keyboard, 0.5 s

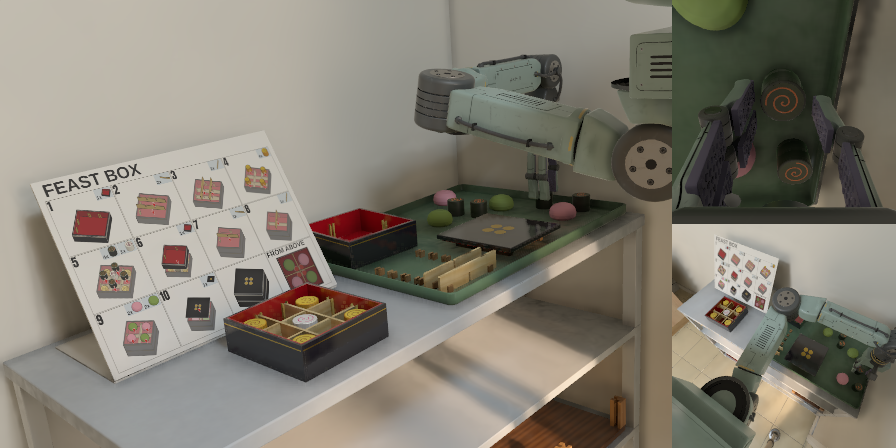R 410 407 1550, 5 100 4, 70 -6 71, 46. Base. Camera 458, -3 28 96, 100 10 0

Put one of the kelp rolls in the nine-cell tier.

> x14
